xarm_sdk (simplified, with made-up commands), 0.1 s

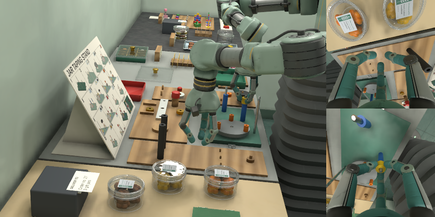R 316 -50 882, 0 0 -100, -98 18 0, 18, tips 0 -17 146, 14 9 146, -15 9 146. L 470 331 890, 0 0 -100, 96 29 0, 23, tips 0 20 146, 17 -10 146, -17 -10 146. Base. Camera 496 1540 1462, 6 -92 -38, -99 -9 6
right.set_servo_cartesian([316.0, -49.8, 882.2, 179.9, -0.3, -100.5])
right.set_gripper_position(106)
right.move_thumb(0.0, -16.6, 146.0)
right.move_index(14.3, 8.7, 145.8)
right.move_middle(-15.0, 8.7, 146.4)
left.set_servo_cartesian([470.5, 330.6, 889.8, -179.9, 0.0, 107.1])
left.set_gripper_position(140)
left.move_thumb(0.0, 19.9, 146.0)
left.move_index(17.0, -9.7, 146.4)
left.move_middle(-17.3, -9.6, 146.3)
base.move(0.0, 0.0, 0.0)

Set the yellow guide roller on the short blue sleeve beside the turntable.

right.set_servo_cartesian([316.1, -49.1, 880.3, 180.3, -0.1, -101.0])
right.set_gripper_position(96)
right.move_thumb(0.0, -17.6, 146.0)
right.move_index(15.3, 8.8, 145.8)
right.move_middle(-16.0, 8.7, 146.4)
left.set_servo_cartesian([470.5, 330.7, 889.8, -179.9, -0.1, 107.1])
left.move_thumb(0.0, 20.0, 146.0)
left.move_index(16.7, -9.4, 146.4)
left.move_middle(-16.7, -9.8, 146.2)
